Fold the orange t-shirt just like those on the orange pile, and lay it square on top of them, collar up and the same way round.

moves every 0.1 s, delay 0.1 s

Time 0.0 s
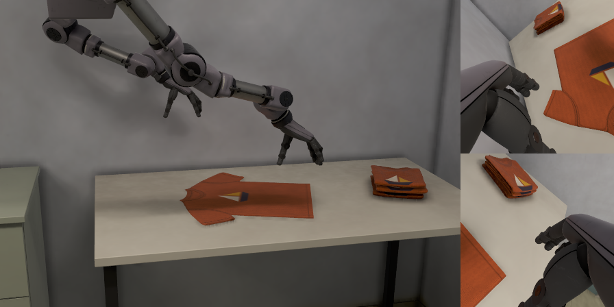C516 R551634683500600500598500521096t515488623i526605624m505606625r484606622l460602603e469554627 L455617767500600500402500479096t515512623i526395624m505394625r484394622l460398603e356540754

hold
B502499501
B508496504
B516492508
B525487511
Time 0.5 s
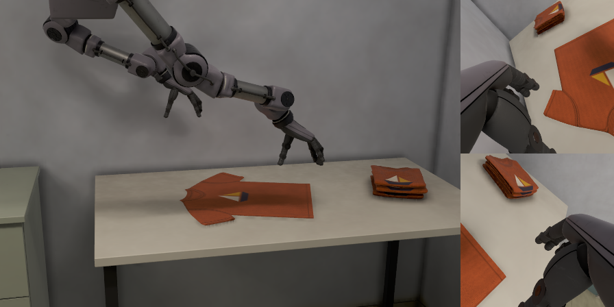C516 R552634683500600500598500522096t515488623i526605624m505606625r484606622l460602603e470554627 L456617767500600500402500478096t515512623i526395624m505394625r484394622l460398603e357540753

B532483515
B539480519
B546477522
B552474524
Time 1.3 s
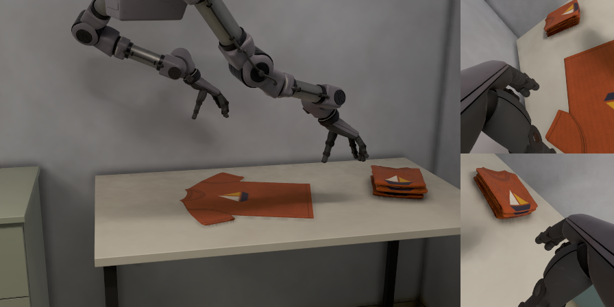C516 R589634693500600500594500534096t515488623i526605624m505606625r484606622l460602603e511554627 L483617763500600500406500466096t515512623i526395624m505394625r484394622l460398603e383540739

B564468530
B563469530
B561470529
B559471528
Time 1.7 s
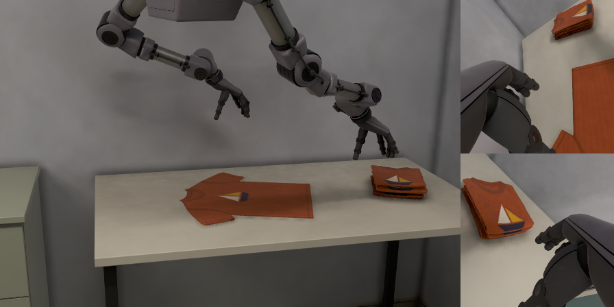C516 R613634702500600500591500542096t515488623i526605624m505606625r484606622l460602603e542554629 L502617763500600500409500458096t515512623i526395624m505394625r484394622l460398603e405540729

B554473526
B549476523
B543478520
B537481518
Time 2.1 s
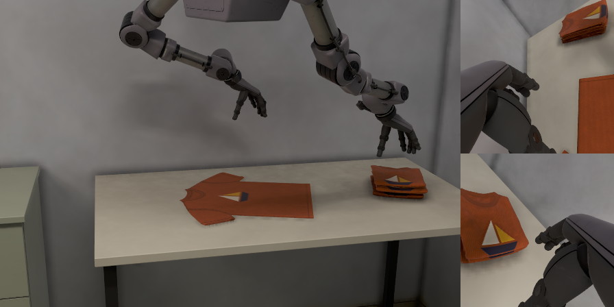C516 R633634711500600500587500549096t515488623i526605624m505606625r484606622l460602603e568554634 L517617764500600500413500451096t515512623i526395624m505394625r484394622l460398603e424540723

B530485514
B522489511
B513493506
B505497503
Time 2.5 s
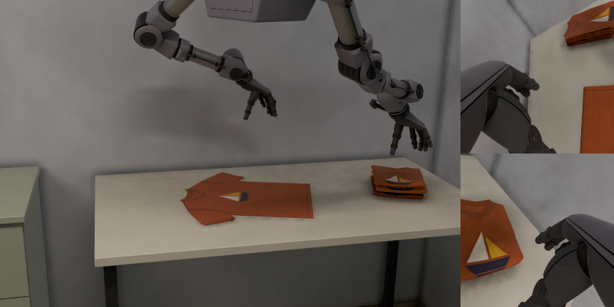C516 R643634717500600500585500552096t515488623i526605624m505606625r484606622l460602603e583554638 L525617765500600500415500448096t515512623i526395624m505394625r484394622l460398603e435540720

hold
hold
hold
hold
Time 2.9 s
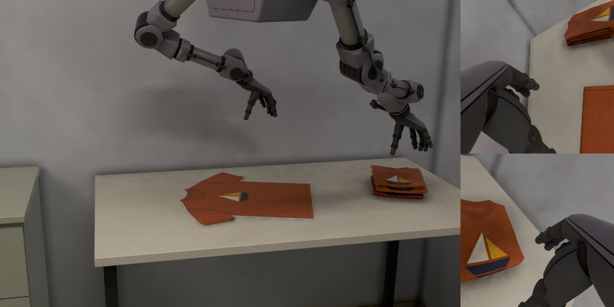C516 R643634717500600500585500552096t515488623i526605624m505606625r484606622l460602603e584554638 L525617765500600500415500448096t515512623i526395624m505394625r484394622l460398603e436540720

hold
hold
B499500505
B496499514
B493498526
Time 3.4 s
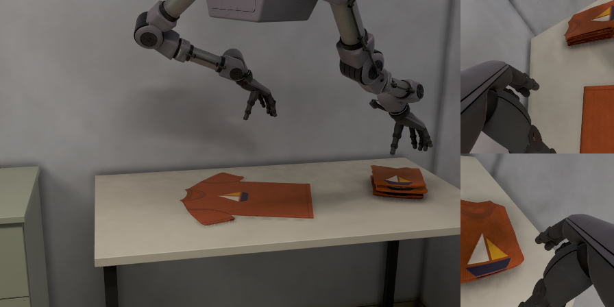C516 R642634718500600500585500553096t515488623i526605624m505606625r484606622l460602603e584554638 L524617765500600500415500447096t515512623i526395624m505394625r484394622l460398603e435540719

B490497536
B488497546
B486496554
B484495562
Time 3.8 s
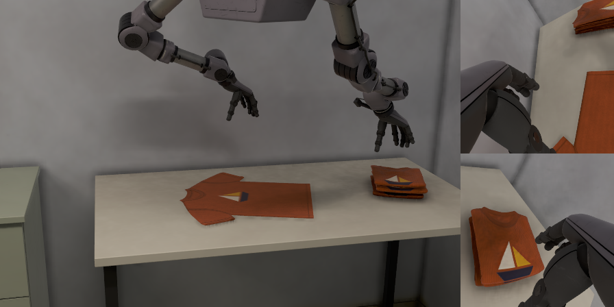C516 R629634729500600500578500562096t515488623i526605624m505606625r484606622l460602603e581554642 L506617762500600500422500438096t515512623i526395624m505394625r484394622l460398603e424540708

B483495568
B482494573
B480494578
B479493580
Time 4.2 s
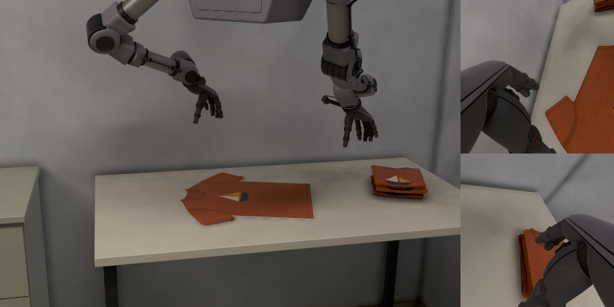C516 R601634744500600500564500577096t515488623i526605624m505606625r484606622l460602603e573554649 L474617751500600500436500423096t515512623i526395624m505394625r484394622l460398603e406540683

B479493580
B480493580
B480494579
B481494577
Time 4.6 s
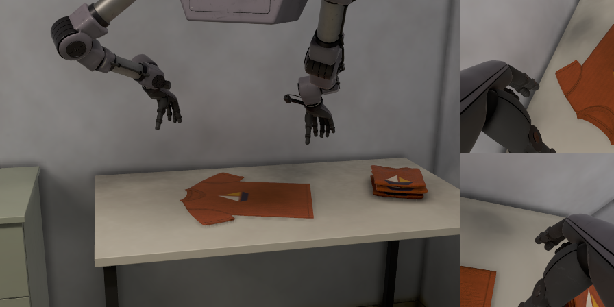C516 R567634753500600500543500590096t515488623i526605624m505606625r484606622l460602603e562554654 L442617730500600500457500410096t515512623i526395624m505394625r484394622l460398603e392540648

B482494571
B483494567
B484495560
B487497551
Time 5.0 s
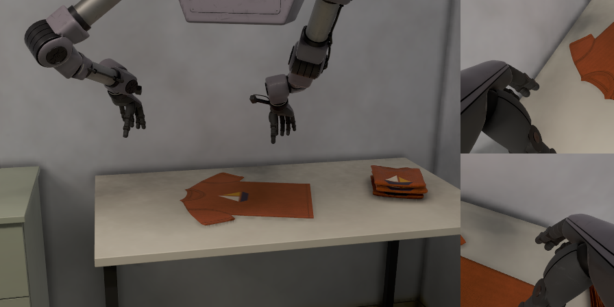C516 R536634755500600500524500597096t515488623i526605624m505606625r484606622l460602603e551554657 L418617706500600500476500403096t515512623i526395624m505394625r484394622l460398603e387540614

B490497542
B492498533
B494498522
B497499511
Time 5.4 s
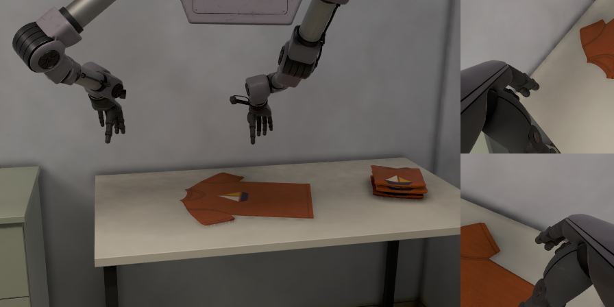C516 R519634753500600500512500599096t515488623i526605624m505606625r484606622l460602603e544554658 L408617691500600500488500401096t515512623i526395624m505394625r484394622l460398603e387540594

hold
hold
hold
hold
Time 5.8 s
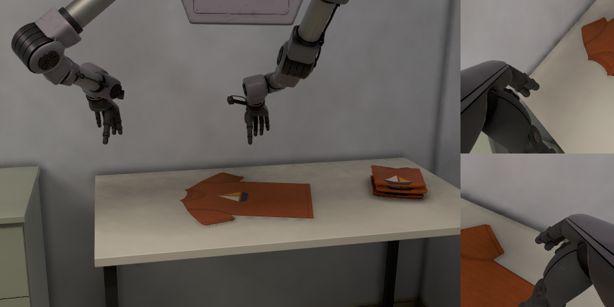C516 R517634753500600500511500599096t515488623i526605624m505606625r484606622l460602603e543554658 L407617689500600500489500401096t515512623i526395624m505394625r484394622l460398603e387540591

hold
R501500501501500500500
R504500504503501499500
R507500508505502499500
R510499512507503498500
R513497515510503498500
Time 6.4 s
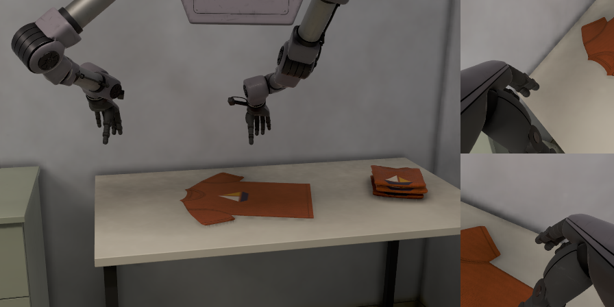C516 R519634755501600504513496599096t515488623i526605624m505606625r484606622l460602603e544554658 L407617689500600500489500401096t515512623i526395624m505394625r484394622l460398603e387540591

R514496517513503499500
R515495519515502499500
R514493520517500500500
R512491520518497501500
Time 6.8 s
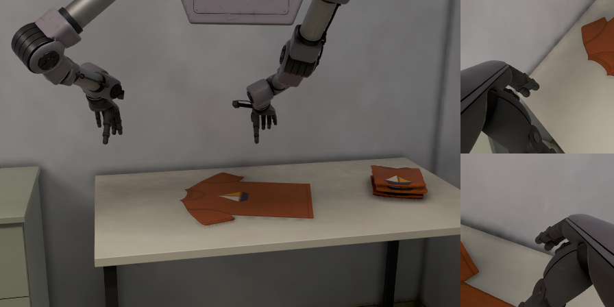C516 R525633762504598522516478596096t515488623i526605624m505606625r484606622l460602603e546553660 L407617689500600500489500401096t515512623i526395624m505394625r484394622l460398603e387540591

R509491518518494503500
R503491515517490505500
R498492510514486507500
R495495503510483508500e509498505
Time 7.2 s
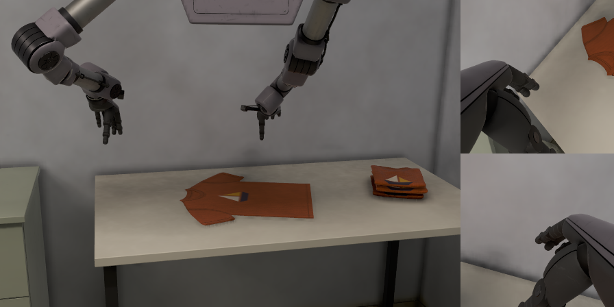C516 R528628771497589546510455589096t515488623i526605624m505606625r484606622l460602603e549552661 L407617689500600500489500401096t515512623i526395624m505394625r484394622l460398603e387540591

R494498497506482509500e507499503
R493502491502482508500e505501500
R496504488498484506500e503504497
R500505487495487503500
